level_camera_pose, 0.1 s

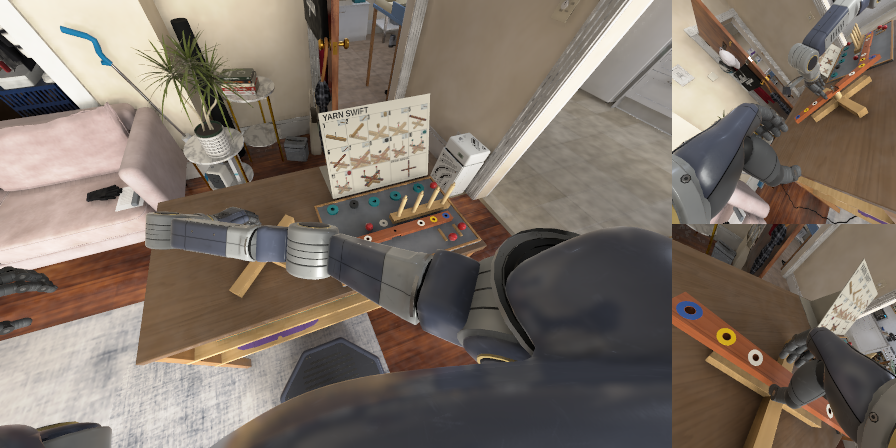R -277 578 355, 15 99 2, 38 -7 92, 44, tips 15 18 124, 21 77 125, 4 77 125, -13 77 122, -28 79 109. L -556 426 108, 21 91 35, -48 41 -78, 56, tips 15 -11 125, 21 -82 126, 4 -82 125, -13 -83 122, -27 -84 109. Base. Head -19 56. Camera 670, 0 83 56, 100 0 0
R431644339515599502538493592044t500500500i500500500m500500500r500500500l500500500 L361606277521591535452541422056t500500500i500500500m500500500r500500500l500500500 B500500500 E500500

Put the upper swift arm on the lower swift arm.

R433636339515599502537493593039t500502500i500498500m500498500r500499500
